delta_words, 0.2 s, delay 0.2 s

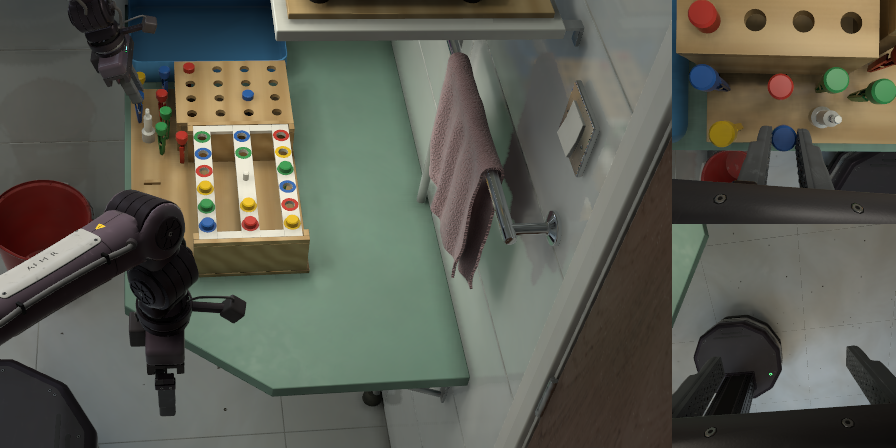R -107 1254 800, 0 100 0, 10 0 -99, 110. L -250 1484 1578, 34 94 2, 6 0 -100, 21. Base. Camera 2317, 7 76 65, 100 -9 0

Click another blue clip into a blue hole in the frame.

R right 0 L right 1 up 41 close 21 B500500500
